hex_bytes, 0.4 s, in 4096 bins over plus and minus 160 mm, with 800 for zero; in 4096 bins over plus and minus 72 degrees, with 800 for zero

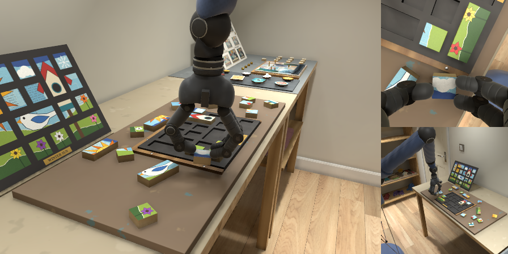R 36 322 645, -1 100 1, 99 1 -11, 29, tips 0 -27 158, 15 25 160, -15 25 160. Base. Camera 1190, 1 38 93, 100 -3 0

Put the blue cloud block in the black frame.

BDE6DD7EA840840BC1E7A800800800800800800800800800800800800
